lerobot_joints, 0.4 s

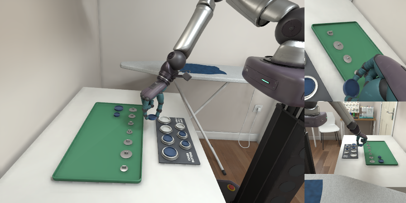R joints 54 69 41 113 18 -4 -89, 477 -18 81, -5 8 -100, 84 54 0, 20, tips 15 22 124, 15 69 125, 6 45 63, -10 41 57, -22 42 51. Torso joints 782. Camera 492 576 433, -2 -90 -44, -100 -2 8
{"j1.pos": 54.5, "j2.pos": 69.4, "j3.pos": 41.3, "j4.pos": 113.0, "j5.pos": 18.3, "j6.pos": -4.4, "j7.pos": -89.1, "grip.pos": 21, "thumb_x.pos": 15.0, "thumb_y.pos": 21.6, "thumb_z.pos": 124.1, "index_x.pos": 14.7, "index_y.pos": 69.4, "index_z.pos": 125.2, "middle_x.pos": 6.4, "middle_y.pos": 44.6, "middle_z.pos": 63.0, "ring_x.pos": -10.3, "ring_y.pos": 41.5, "ring_z.pos": 56.8, "little_x.pos": -21.8, "little_y.pos": 41.8, "little_z.pos": 51.4, "t1.pos": 782.0}

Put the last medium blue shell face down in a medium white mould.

{"j1.pos": 65.2, "j2.pos": 72.5, "j3.pos": 42.1, "j4.pos": 120.2, "j5.pos": 18.4, "j6.pos": -5.6, "j7.pos": -97.7, "grip.pos": 5, "thumb_x.pos": 15.3, "thumb_y.pos": 29.6, "thumb_z.pos": 122.9, "index_x.pos": 15.7, "index_y.pos": 61.7, "index_z.pos": 123.7, "middle_x.pos": 6.4, "middle_y.pos": 44.4, "middle_z.pos": 63.1, "ring_x.pos": -10.5, "ring_y.pos": 41.6, "ring_z.pos": 56.8, "little_x.pos": -21.7, "little_y.pos": 41.6, "little_z.pos": 50.7, "t1.pos": 781.7}
